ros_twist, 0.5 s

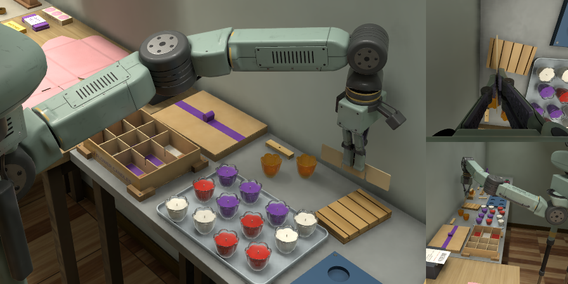R 668 -503 118, 6 -2 -100, -97 24 -6, 1. Base. Camera -365 -751 877, 72 39 -58, 48 -88 0

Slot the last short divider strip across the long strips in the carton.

twist: {linear: {x: -0.041, y: 0.191, z: 0.015}, angular: {x: -0.02, y: 0.03, z: 0.67}}
gripper: {position: 0.000}
cmd_vel: {linear: {x: 0.000, y: 0.000}, angular: {z: 0.000}}
